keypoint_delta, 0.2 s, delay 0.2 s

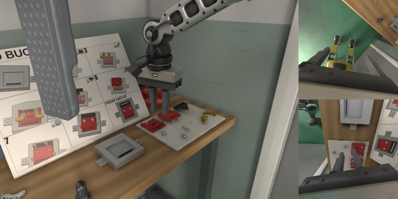R 22 281 537, 0 100 -1, -84 1 54, 25. L -80 49 59, 0 100 0, 45 0 89, 110. Camera 369, -1 42 91, 100 3 0

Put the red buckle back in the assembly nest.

R491536536490500492505500510 L500500500500500500500500500
